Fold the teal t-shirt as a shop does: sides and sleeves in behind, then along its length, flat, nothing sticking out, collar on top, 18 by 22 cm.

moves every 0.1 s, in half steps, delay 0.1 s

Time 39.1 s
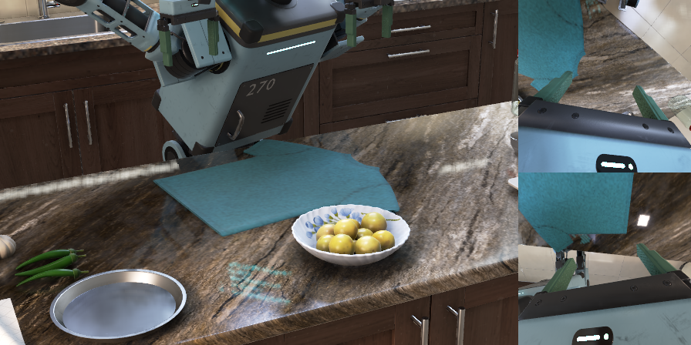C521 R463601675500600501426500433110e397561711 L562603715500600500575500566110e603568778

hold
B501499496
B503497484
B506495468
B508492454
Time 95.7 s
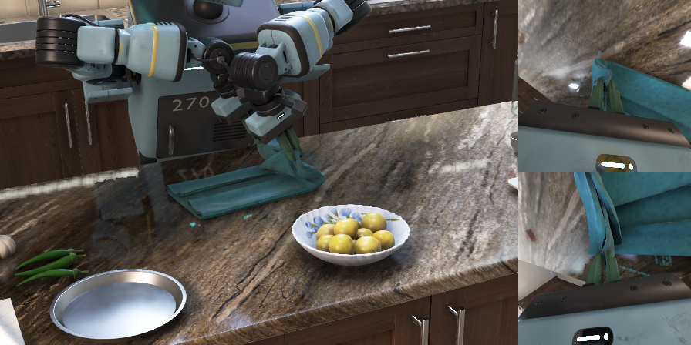C521 R497646675543590513424543452007e399584650 L513646646536590524421544457007e542579689

B509466500
B508468500
B507470500
B507473500
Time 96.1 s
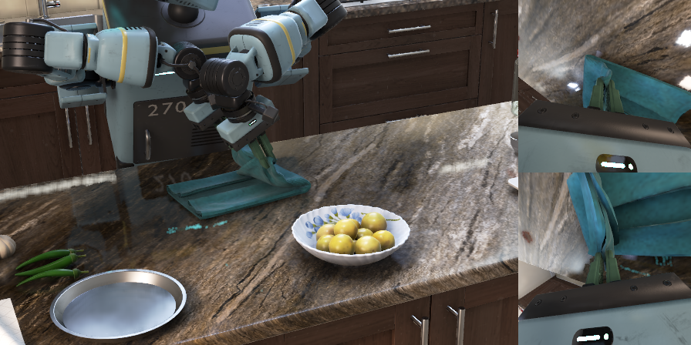C521 R484646667543589513424543452007e386584642 L500646638536590524421544457007e529579682

B506477500
B505482500
B503486500
B502491500
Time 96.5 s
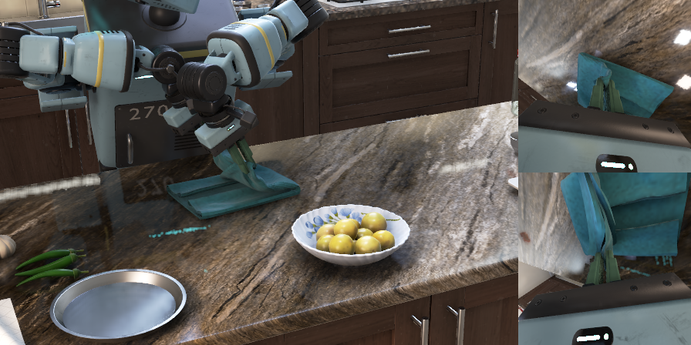C521 R474646661543589513424544452007e377584637 L490646632536590525421544457007e519579676

hold
hold
hold
hold
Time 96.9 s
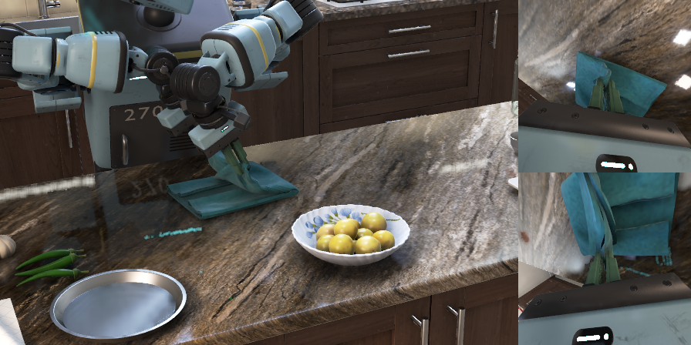C521 R472646660543589513424543452007e375584636 L489646631536590524421544457007e517579675

hold
hold
hold
hold
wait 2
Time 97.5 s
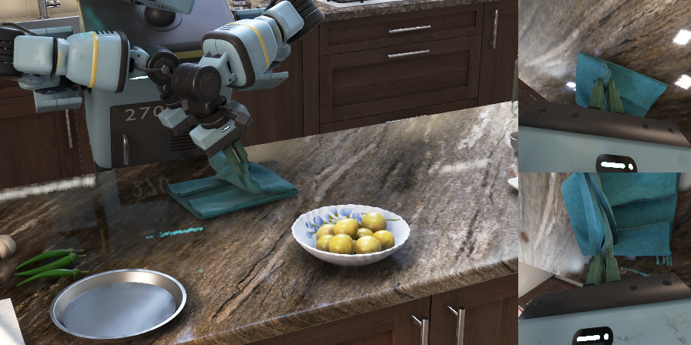C521 R473646660543589513424543452007e375584636 L489646631536590524421544457007e517579675

Le506508497
Le511518494
Le515524493
R498502500 L498502500
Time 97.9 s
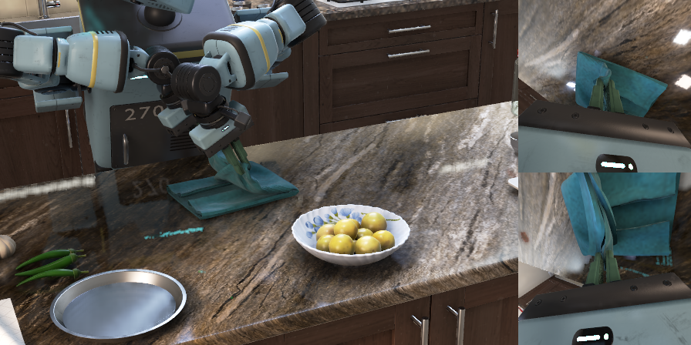C521 R473646660543589513424543452007e375584636 L489646631536590524421544457007e519581675

R496506499502500498500 L494506499502500498500
R491510497503500495500 L489508496503500495500
R489512496503498493500 L487510494503500493500
R489512496503498493500 L487512494503502493500
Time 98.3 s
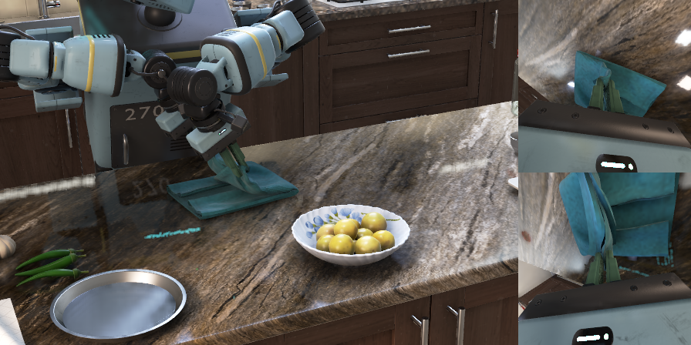C521 R471648660545588514425546452007e373586635 L487647631538589526422546457007e518583673

R489514498505500493500 L487516494503502493500
R491516497505500493500 L487516494505500493500
R491518496505498493500 L489518494505500493500
R491520496505498493500 L489520494503500493500
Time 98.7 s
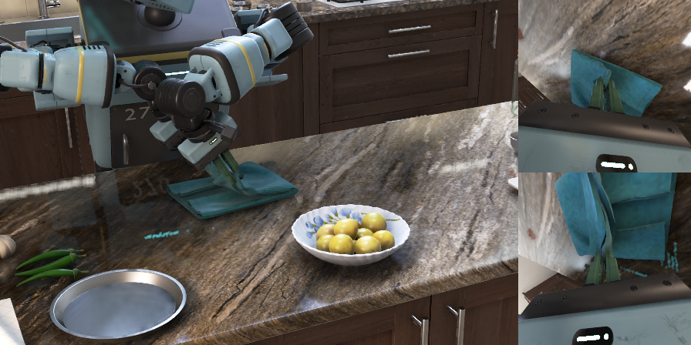C521 R469651659549585517428551453007e368590635 L484651630543586528424551459007e511587671

R491520497503500493500 L489518494503500491500
R491518497503500493500 L491518496503500493500
R493518497503498495500 L491518497503502493500
R496518499503498495500 L493518497
